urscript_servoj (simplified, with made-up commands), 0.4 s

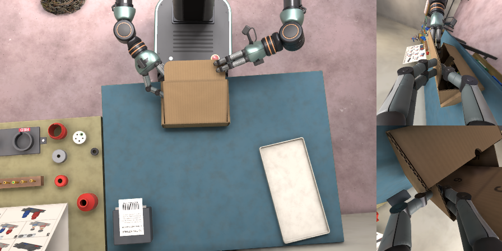R joints -16 -1 93 84 -36 -152, 498 -93 956, 78 59 -22, -42 75 50, 3, tips 0 -21 145, 12 -3 145, -12 1 147. L joints -9 10 103 78 -73 -62, 430 78 1015, 28 -90 -34, -39 22 -90, 0, tips 0 5 144, 12 -11 146, -12 -10 146. Torso joints 871. Base. Camera 799 -20 2161, -15 0 -99, 0 100 0
right: servoj([-0.2717, -0.0231, 1.6284, 1.4635, -0.6289, -2.6585])
right: rq_move(249)
right: set_thumb([0.000, -0.021, 0.145])
right: set_index([0.012, -0.003, 0.145])
right: set_middle([-0.012, 0.001, 0.147])
left: servoj([-0.1653, 0.1829, 1.8032, 1.3633, -1.2721, -1.0796])
left: rq_move(255)
left: set_thumb([0.000, 0.005, 0.144])
left: set_index([0.012, -0.011, 0.146])
left: set_middle([-0.012, -0.010, 0.146])
set_torso([0.871])
set_base([0.000, 0.000, 0.0000])

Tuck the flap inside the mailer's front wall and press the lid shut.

right: servoj([-0.3595, 0.0314, 1.7082, 1.5258, -0.6281, -2.6754])
right: rq_move(200)
right: set_thumb([0.000, -0.032, 0.145])
right: set_index([0.012, 0.015, 0.146])
right: set_middle([-0.012, 0.017, 0.146])
left: servoj([-0.1645, 0.1821, 1.8026, 1.3570, -1.2777, -1.0773])
left: rq_move(254)
left: set_thumb([0.000, -0.013, 0.134])
left: set_index([0.012, 0.003, 0.140])
left: set_middle([-0.012, 0.006, 0.139])
set_base([0.000, 0.000, 0.0001])
